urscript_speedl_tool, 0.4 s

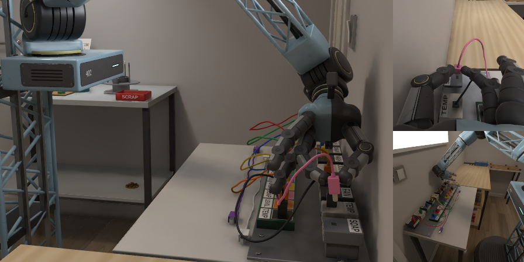R 227 256 808, -15 51 -85, -98 7 21, 12, tips 0 -20 176, 30 94 177, 0 15 177, -30 95 176. Base. Camera 394, 0 22 97, 100 0 0

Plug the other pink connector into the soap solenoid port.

speedl(in_tool([-0.039, -0.001, 0.027, 0.00, 0.02, 0.01]), a=5)
rq_move(255)
set_thumb([0.000, -0.012, 0.005])
set_index([0.000, -0.002, 0.000])
set_middle([0.000, 0.016, 0.009])
set_ring([0.000, -0.002, 0.000])
set_base([0.000, 0.000, 0.000])
